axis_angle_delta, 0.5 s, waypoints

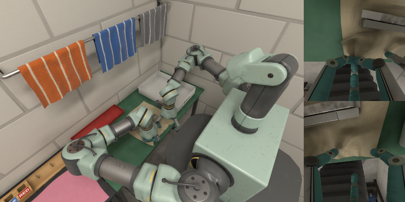R 341 -124 851, -5 1 -100, -62 -79 2, 85, tips 0 -51 147, 44 25 147, -44 25 147. L 353 12 853, -4 -18 -98, 63 -77 11, 0, tips 0 8 143, 6 -3 143, -4 -2 143. Base. Camera 49 362 1625, 45 -53 -72, -78 -62 -3

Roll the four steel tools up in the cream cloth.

right position: -0.7 0.2 -0.5; rotation: -0.59 0.70 0.39 0.1; gripper: 8.6; thumb: 0.0 0.0 0.0; index: 0.0 0.0 0.0; middle: 0.0 0.0 0.0
left position: 0.0 0.4 0.2; rotation: -1.00 0.02 0.00 3.9; gripper: 3.3; thumb: 0.0 -2.3 -1.7; index: -3.0 1.7 -2.9; middle: 2.9 1.7 -2.9
base: 0.0 0.0 0.0
